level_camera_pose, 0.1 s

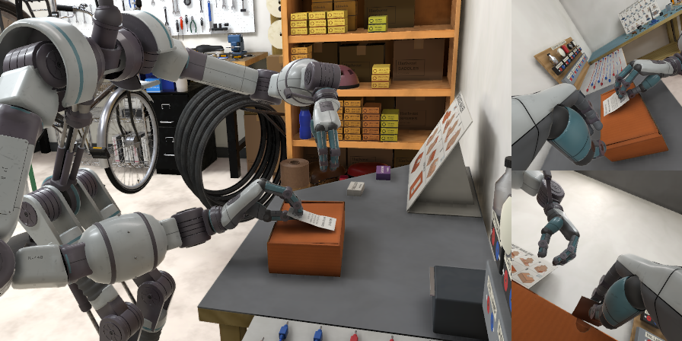R 64 480 1101, 93 36 -6, 36 -93 -3, 0, tips 22 47 153, 30 63 153, 6 65 153. L 157 415 1250, 1 99 -17, -5 17 98, 20, tips 21 -38 153, 30 -78 155, 6 -78 154. Base. Camera 591, -2 32 95, 100 6 0
R516620525593536494536407497000t500500500i500500500m500500500 L539604562501599483495517598020t500500500i500500500m500500500 B500500500

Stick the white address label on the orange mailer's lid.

Rt501510497i500493497m500496498 L539605560500599484495516599020
